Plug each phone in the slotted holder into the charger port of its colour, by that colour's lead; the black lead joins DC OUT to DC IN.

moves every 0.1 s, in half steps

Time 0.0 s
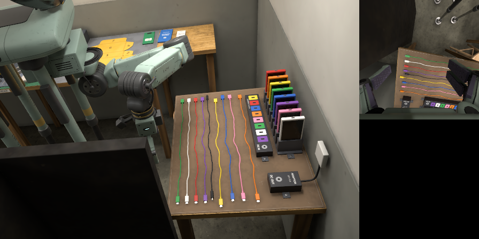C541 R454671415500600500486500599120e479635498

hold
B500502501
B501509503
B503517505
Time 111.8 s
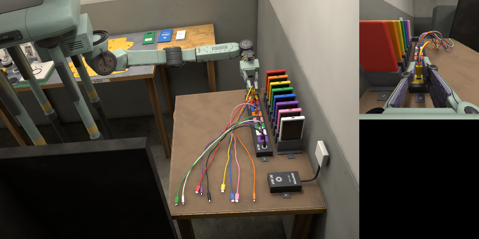C541 R551705523495523403400500505015e464688582

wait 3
R500502500
R502506502498498500500
R502510502
R500510502
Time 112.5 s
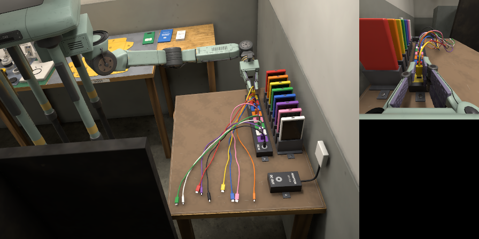C541 R552706523496522403400500504015e464689582

R498508500
R500506500
R500508500502500500500
R500508502506500499500
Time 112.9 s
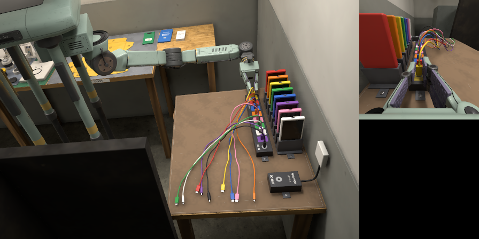C541 R551708523496522403400500504015e464689582

R500510502510500499500
R500514502512500501500
R500516502510500501500
R500520502
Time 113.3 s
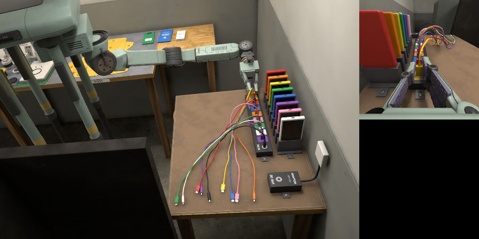C541 R551708523496527404400501505015e464688583

R502524502
R502526502
R502522500
R502522500
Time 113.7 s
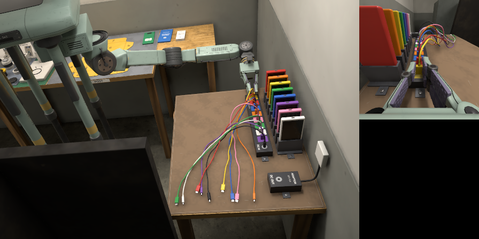C541 R551709523496527404400501505015e464689582

hold
hold
R500512500506500501510
R500504500506500501506
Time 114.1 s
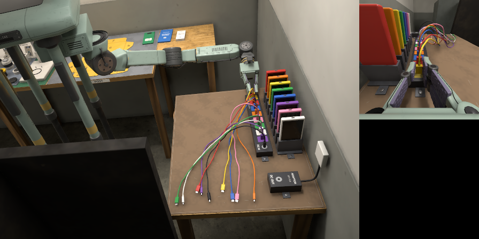C541 R551711523495528404400500505018e464689582

R502492498
hold
hold
hold
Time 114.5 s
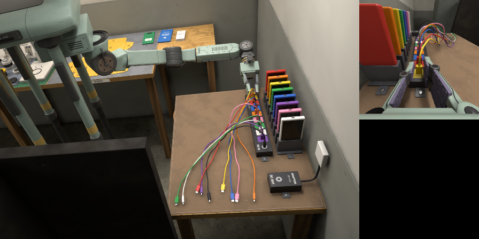C541 R552710523495529404400500505021e464688582

hold
hold
R497490526504500500500
R491480553510500499500
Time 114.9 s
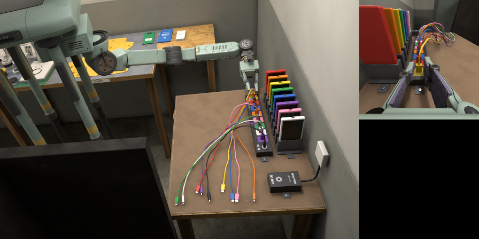C541 R551708526495531405400500505021e464687583

R480466560522498500500
R468458544532496501500
R456452523539492504500
R450452503539490506500
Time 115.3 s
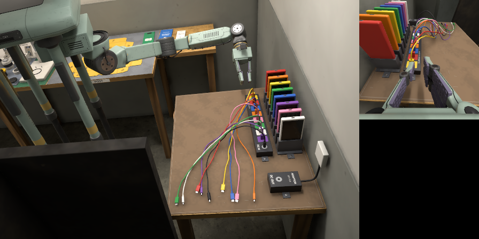C541 R544699534499552415400498500021e457681596

R449450493539490506500
R449452491537490504500
R449454491537490506500
R447456489537490506500
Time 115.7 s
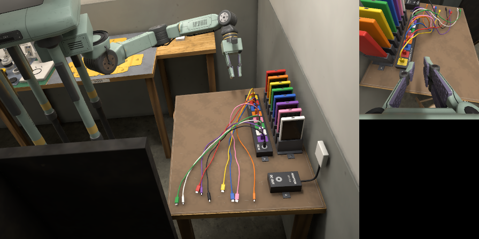C541 R533689532503574433401495491021e451669607

R445460490537490506500
R441464490537490506500
R439466490537490506500
R436470489537490506500
